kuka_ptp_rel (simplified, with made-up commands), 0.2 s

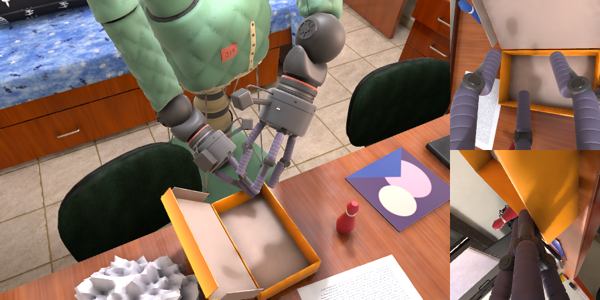R joints 36 27 46 92 138 50 -102, 570 -319 54, 87 16 -46, -45 -9 -89, 2. L joints -33 73 3 55 29 30 109, 626 -368 203, 17 -68 -71, -98 -20 -5, 54. Torso joints 251. Camera 872 -630 682, -52 41 -75, 65 76 -3

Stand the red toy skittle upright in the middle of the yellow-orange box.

R: GRIP(0.0)
L: PTP_REL {A1 0.77, A2 -1.27, A3 0.16, A4 1.35, A5 -8.03, A6 -0.42, A7 -0.73}
